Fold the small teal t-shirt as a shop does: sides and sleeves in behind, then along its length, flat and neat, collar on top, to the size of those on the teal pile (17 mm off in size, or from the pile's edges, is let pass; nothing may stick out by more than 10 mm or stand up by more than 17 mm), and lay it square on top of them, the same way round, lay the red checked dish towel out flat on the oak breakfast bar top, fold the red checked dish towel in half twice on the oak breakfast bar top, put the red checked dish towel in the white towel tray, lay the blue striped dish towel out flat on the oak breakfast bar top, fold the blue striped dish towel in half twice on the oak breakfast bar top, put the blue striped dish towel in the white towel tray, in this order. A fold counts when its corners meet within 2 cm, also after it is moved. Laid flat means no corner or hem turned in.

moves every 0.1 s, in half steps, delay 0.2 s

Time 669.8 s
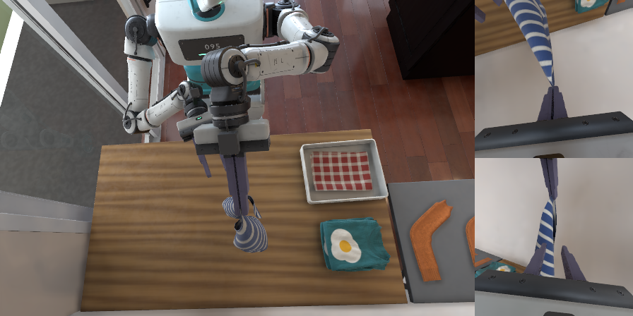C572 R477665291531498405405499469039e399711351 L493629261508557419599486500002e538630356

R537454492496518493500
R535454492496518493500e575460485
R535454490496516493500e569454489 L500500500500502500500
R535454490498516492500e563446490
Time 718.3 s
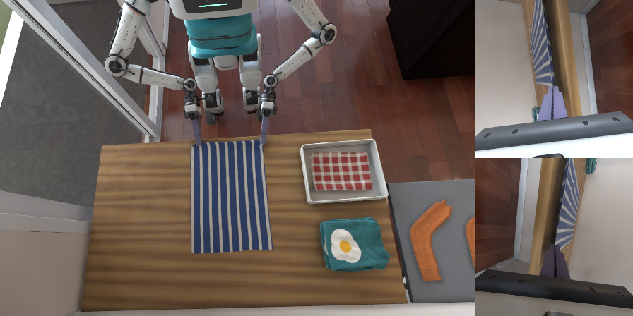C572 R437771350513537408502407463010e362711417 L509770351486537408498593537002e575726458

R502498500 L498498502
R500498510 L499498513
R499498523 L499498523
R498498529 L500498527
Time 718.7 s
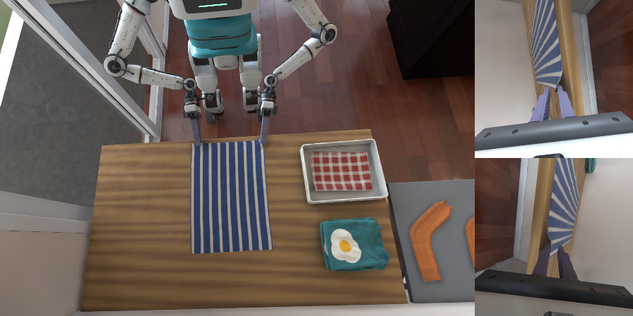C572 R438770349513537408502407463020e362710417 L509769350486537408498593538020e576726457

R498496529 L500496529
R498486529 L498486529
R499472533 L497474531
R497466533 L499466533
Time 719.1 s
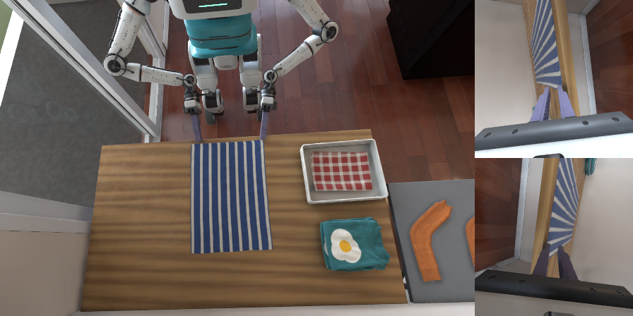C572 R437769355513537408502407463020e361711419 L509769356486537408498593538020e577726461

R499468531 L499470531
R500482518 L498482519
hold
hold
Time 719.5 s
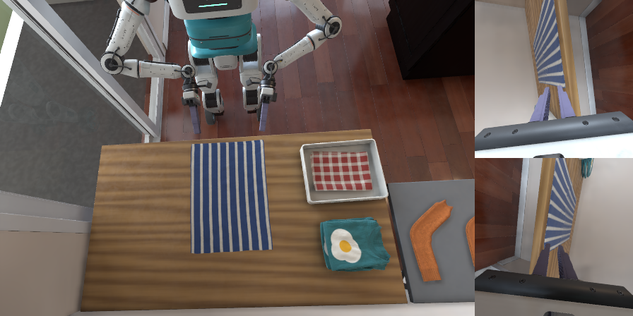C572 R437762362513537408502407462020e358711420 L509762363486537408498593538020e581723464

R500500500
hold
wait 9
R497506476504500501493e501486487 L495506479505498497493
R496514454509498504488 L491514459509498494488
